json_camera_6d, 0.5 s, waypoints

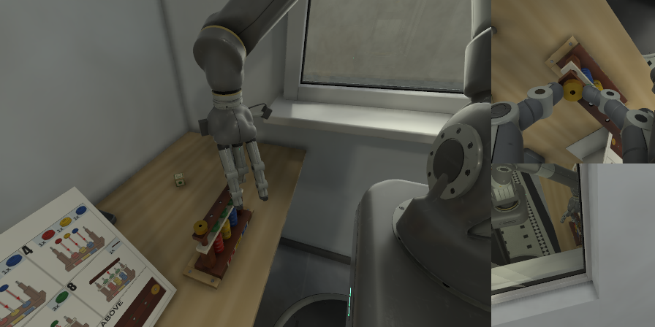R -28 21 547, 4 81 58, 40 52 -75, 21, tips 0 -24 175, 30 99 175, 0 21 178, -30 99 175. Base. Camera 511, -5 -81 -59
{"arm": {"position": [-0.028, 0.021, 0.547], "rotation": [0.916, -0.267, 0.300, 0.399, 0.521, -0.754], "gripper": 0.021, "thumb": [0.000, -0.024, 0.175], "index": [0.030, 0.099, 0.175], "middle": [0.000, 0.021, 0.178], "ring": [-0.030, 0.099, 0.175]}, "base": [0.000, 0.000, 0.000]}

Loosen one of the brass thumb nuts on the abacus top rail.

{"arm": {"position": [-0.029, 0.021, 0.547], "rotation": [0.992, 0.033, -0.123, -0.119, 0.588, -0.800], "gripper": 0.035, "thumb": [0.000, -0.030, 0.176], "index": [0.030, 0.108, 0.170], "middle": [0.000, 0.028, 0.178], "ring": [-0.030, 0.108, 0.170]}, "base": [-0.001, 0.000, 0.000]}
